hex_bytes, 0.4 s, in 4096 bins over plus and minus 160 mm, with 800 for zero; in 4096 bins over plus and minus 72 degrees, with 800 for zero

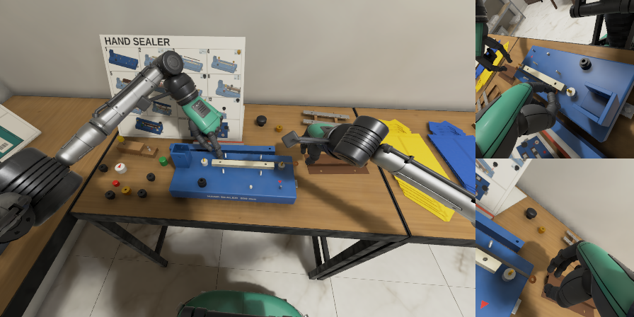R 182 419 337, 0 100 9, 8 -9 99, 18, tips 15 30 124, 24 63 125, 6 63 125, -10 40 66, -21 39 60. L -99 433 393, -8 99 8, -84 -12 53, 0, tips 33 -78 94, 29 -110 122, 5 -40 64, -10 -37 58, -22 -37 55. Base. Head 4 43. Camera 496, -1 79 62, 100 1 0

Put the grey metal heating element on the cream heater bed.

800800800800800800D138008008008008008008008008008008008008008008007C37787D07CE7A47F9FFF8008008007FD8077F4800800800800800800800800800800800800800800
